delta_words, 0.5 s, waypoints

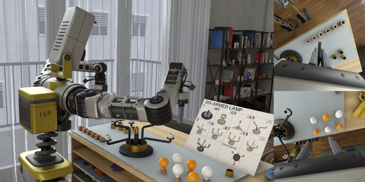R 167 346 1230, 0 100 0, 64 0 -77, 60. L -207 397 1681, -3 100 0, 4 0 100, 11. Base. Camera 613, 1 18 98, 100 -3 0

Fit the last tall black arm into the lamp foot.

R right 0 tipaway 0 L right 100 up 28 near 104 cw 34 tipright 1 close 11 B500500500
